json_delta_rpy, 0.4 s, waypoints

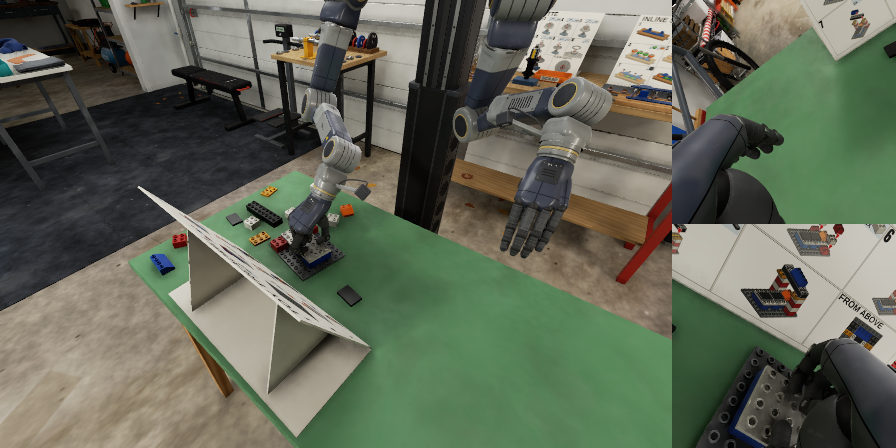R 474 2 27, 0 2 -100, 98 -18 -1, 14, tips 17 27 102, 18 67 102, 6 44 71, -10 40 63, -21 39 57. L 287 371 164, 0 0 -100, -99 -11 0, 96, tips 15 12 123, 21 -106 124, 4 -106 125, -13 -107 122, -28 -104 102. Base. Camera 855 416 563, -58 -51 -63, -65 76 -2

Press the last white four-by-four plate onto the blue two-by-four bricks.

{"right": {"position": {"x": -3.9, "y": -0.9, "z": -8.4}, "rotation": {"roll": -1.0, "pitch": -0.4, "yaw": -0.3}, "grip": 0.18, "thumb": {"thumb_x": -0.3, "thumb_y": -3.5, "thumb_z": 3.8}, "index": {"index_x": -1.5, "index_y": 3.2, "index_z": 5.0}, "middle": {"middle_x": 0.0, "middle_y": 0.1, "middle_z": -0.5}, "ring": {"ring_x": 0.1, "ring_y": 0.5, "ring_z": -0.7}, "little": {"little_x": 0.2, "little_y": -0.1, "little_z": 0.3}}, "left": {"position": {"x": 0.9, "y": -0.1, "z": 0.4}, "rotation": {"roll": 0.0, "pitch": 0.1, "yaw": 0.0}}}
